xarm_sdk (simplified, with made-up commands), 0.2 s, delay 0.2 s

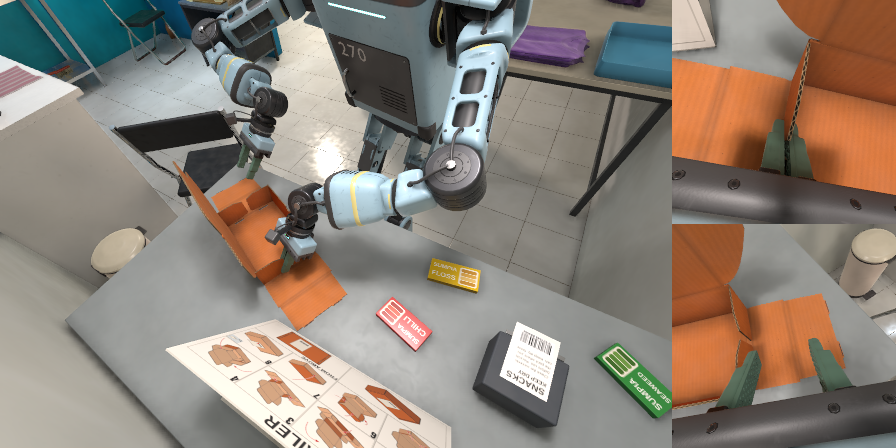R 467 -169 105, 64 -12 -76, -17 -99 1, 54. L 582 126 23, 54 -9 -84, -16 -99 0, 2. Base. Camera 701 539 700, -36 -48 -80, -70 70 -11
right.set_servo_cartesian([466.8, -168.8, 105.2, 179.3, -40.8, -9.2])
right.set_gripper_position(420)
left.set_servo_cartesian([581.9, 126.0, 23.4, -179.8, -32.9, -9.4])
left.set_gripper_position(19)
base.move(0.0, 0.0, 0.0)

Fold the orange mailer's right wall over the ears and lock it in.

right.set_servo_cartesian([399.8, -207.6, 72.4, 178.7, -48.1, -8.6])
left.set_servo_cartesian([582.0, 126.4, 42.8, -179.6, -33.0, -9.5])
left.set_gripper_position(0)
base.move(-0.1, 0.0, 0.0)
